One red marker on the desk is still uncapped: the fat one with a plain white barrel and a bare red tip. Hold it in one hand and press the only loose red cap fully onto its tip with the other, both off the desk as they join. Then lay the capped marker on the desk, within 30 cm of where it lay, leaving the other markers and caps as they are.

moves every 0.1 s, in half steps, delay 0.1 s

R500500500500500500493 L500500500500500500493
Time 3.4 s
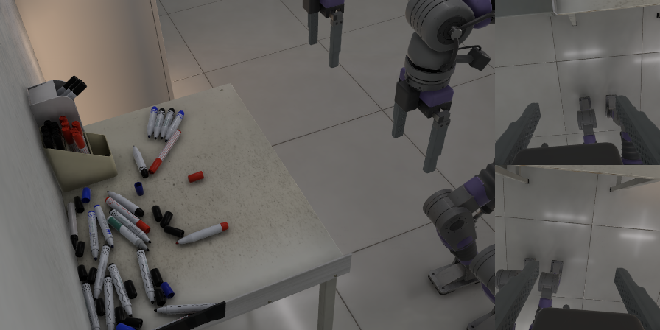C545 R528672501500600500463500593080e627605531 L556668422500600500463500593080e657606449

R491506494500500502500 L485506501499500504500
R474514486499500506487 L465516502496500507487
R452524475496500509500 L436528504495500513500
R435532463495500511493 L413536505494500519493
R426536457495500515500 L401540504491500523500
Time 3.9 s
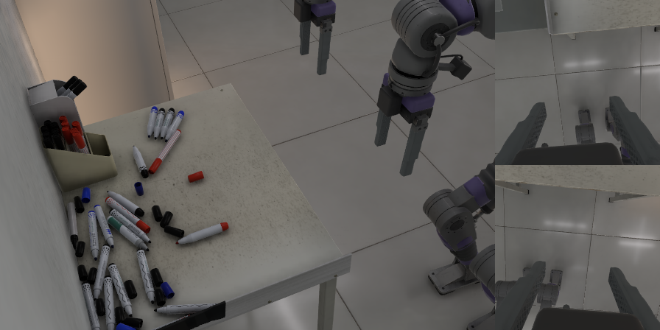C545 R520676496495600498463500593061e623606530 L546673422492600497462500593061e653608448

R422536454492500517493 L396540505491500523493
R422536454493500515500 L396536507491500523500
R420536453495500515494 L396536507490500524494
R420534453494500517500 L396536507490500524500
R422534454492500517493 L396536507490502524493
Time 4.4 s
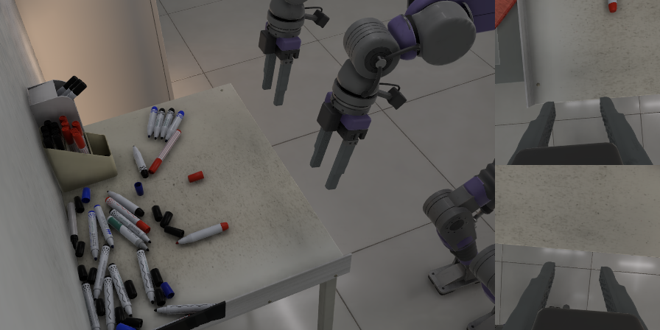C545 R498686484481598493463500593047e609615524 L517684424471595488462500593047e639616448

R422536456492498517500 L398538506491502523500
R422540456495498515500 L398540506491500523500
R424542456495500515500 L401544504490500524500
R427544459492500517500 L403548503490500524500
R431548460492500517500 L407552502491500523500
